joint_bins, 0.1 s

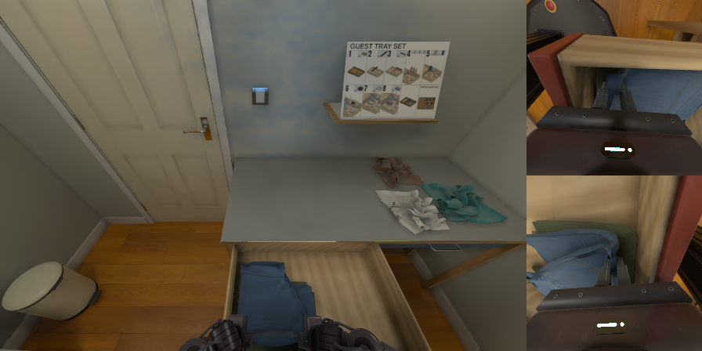R joints -19 49 -49 115 -19 -52 -8, 190 -134 723, 11 16 -98, -99 2 -11, 9. L joints -24 32 -47 112 -6 -62 -31, 191 62 722, 9 -16 -98, 100 -1 10, 20. Torso joints 799. Base. Head 0 43. Camera 134 -1 1515, 73 0 -68, 0 -100 0

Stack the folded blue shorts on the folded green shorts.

127 129 130 130 124 127 131 68 126 128 130 130 126 126 129 69 128 128 128 128 128 128
